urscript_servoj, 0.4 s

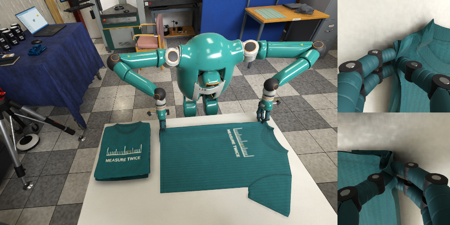R joints 60 100 -64 141 -118 61 69, 354 -323 30, 25 0 -97, -97 0 -25, 0, tips 0 -9 145, 12 3 146, -12 3 146. L joints 77 94 -81 143 -121 64 76, 356 288 29, 25 0 -97, 97 -2 25, 0, tips 0 12 146, 12 -5 147, -12 -4 147. Torso joints 438. Base. Camera 1003 -290 829, -70 1 -71, 7 100 -6
servoj([1.0447, 1.7381, -1.1123, 2.4625, -2.0521, 1.0578, 1.1987]) # right
rq_move(255) # right
set_thumb([0.000, -0.009, 0.145]) # right
set_index([0.012, 0.003, 0.146]) # right
set_middle([-0.012, 0.003, 0.146]) # right
servoj([1.3481, 1.6357, -1.4078, 2.4913, -2.1034, 1.1136, 1.3320]) # left
rq_move(255) # left
set_thumb([0.000, 0.012, 0.146]) # left
set_index([0.012, -0.005, 0.147]) # left
set_middle([-0.012, -0.004, 0.147]) # left
set_torso([0.438])
set_base([0.000, 0.000, 0.0000])

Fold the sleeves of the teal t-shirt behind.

servoj([1.0260, 1.7434, -1.1188, 2.4790, -2.0882, 1.0471, 1.2210]) # right
rq_move(254) # right
set_thumb([0.000, 0.017, 0.129]) # right
set_index([0.012, -0.015, 0.136]) # right
set_middle([-0.012, -0.016, 0.135]) # right
servoj([1.3281, 1.6439, -1.4126, 2.5038, -2.1344, 1.0956, 1.3461]) # left
set_thumb([0.000, -0.016, 0.130]) # left
set_index([0.012, 0.016, 0.135]) # left
set_middle([-0.012, 0.015, 0.136]) # left
set_base([0.000, 0.000, 0.0001])
